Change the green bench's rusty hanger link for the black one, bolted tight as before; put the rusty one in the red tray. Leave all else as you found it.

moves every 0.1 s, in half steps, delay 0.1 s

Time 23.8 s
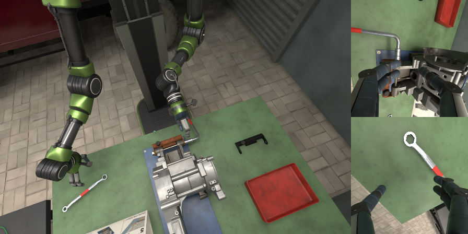C564 R376713281490597477496477403096t500443645i512556646m488556646e400640359 L502677320523583449530444422038t500528645i512473646m488473646e517649442

R560480477475580499500t500513500i500487500m500487500 L499480498
R564482482482580495500t500512500i500488500m500488500
R564486484485582492500t500512500i500488500m500488500
R565490486486582490500t500512500i500488500m500488500
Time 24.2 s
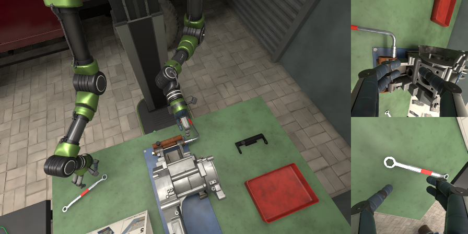C564 R386710277478593471454464419067t500458645i512542647m488542647e403642364 L502674319522582447531443424038t500528645i512473646m488473646e517649442

R567492486488582489500t500512500i500488500m500488500
R567496486490582488500t500512500i500488500m500488500
R567498486490582486500t500512500i500488500m500488500
R565502486491582486500t500504499i500497499m500497499
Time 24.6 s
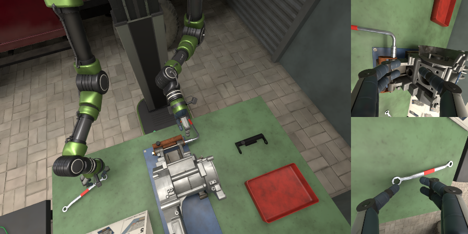C564 R397709274471593477421463452038t500472646i512527647m488527647e406642364 L502674319522582447531442424038t500528645i512473646m488473646e517649442

R564502489491582484500t500513496i500490497m500490497
R564502489495582483500t500502500i500499500m500499500
R562502489496582480500t500511497i500491498m500491498
R561502487498582480500t500497502i500500502m500500502
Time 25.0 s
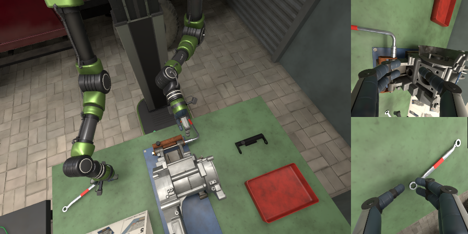C564 R407709272470595488405470495023t500481644i512521645m488521645e408642364 L502674319522582447531443424038t500528645i512473646m488473646e517649442

R559502488497580478500t500505499i500496500m500496500
R558500491497580478500t500495502i500502501m500502501
R556500491497578476500
R552500492499574475500i500502501m500502501
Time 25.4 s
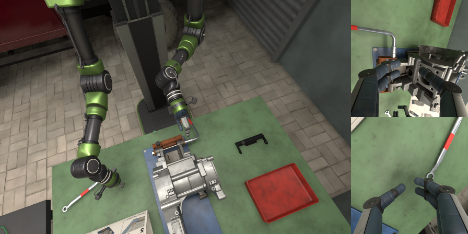C564 R417710270479598499410481540019t500482644i512518646m488518646e410642363 L502674319522582447531443424038t500528645i512473646m488473646e517649442

R548500493499568475500
R540500494497556478500
R530500495499544482500
R518500499499526490500
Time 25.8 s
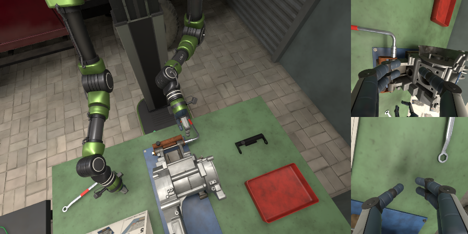C564 R425710268493600504430492571024t500479645i512520647m488520647e411642364 L502674319522582447531443424038t500528645i512473646m488473646e517649442

hold
hold
hold
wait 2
R501496502
